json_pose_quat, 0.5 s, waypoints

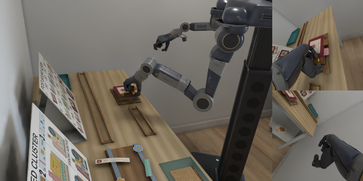R 436 -396 141, 33 -17 -93, 83 53 20, 20, tips 16 23 106, 17 72 107, 6 44 74, -10 40 66, -21 39 59. L 495 112 31, 0 1 -100, -85 53 0, 7, tips 19 -30 106, 19 -62 108, 6 -43 66, -9 -40 58, -21 -40 53. Base. Camera 235 1258 639, 19 -88 -44, -97 -23 4
{"right": {"position": [0.436, -0.396, 0.141], "rotation": [0.190, 0.487, 0.853, 0.009], "gripper": 0.020, "thumb": [0.016, 0.023, 0.106], "index": [0.017, 0.072, 0.107], "middle": [0.006, 0.044, 0.074], "ring": [-0.010, 0.040, 0.066], "little": [-0.021, 0.039, 0.059]}, "left": {"position": [0.495, 0.112, 0.031], "rotation": [0.003, -0.486, 0.874, 0.003], "gripper": 0.007, "thumb": [0.019, -0.030, 0.106], "index": [0.019, -0.062, 0.108], "middle": [0.006, -0.043, 0.066], "ring": [-0.009, -0.040, 0.058], "little": [-0.021, -0.040, 0.053]}, "base": [0.000, 0.000, 0.000]}

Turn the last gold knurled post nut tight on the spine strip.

{"right": {"position": [0.437, -0.396, 0.141], "gripper": 0.019, "index": [0.016, 0.072, 0.107], "little": [-0.021, 0.039, 0.060]}, "left": {"position": [0.497, 0.109, 0.030], "rotation": [0.000, -0.008, 1.000, 0.000], "gripper": 0.000, "thumb": [0.018, -0.037, 0.103], "index": [0.019, -0.055, 0.104], "middle": [0.006, -0.044, 0.063], "ring": [-0.010, -0.041, 0.057], "little": [-0.021, -0.041, 0.052]}}
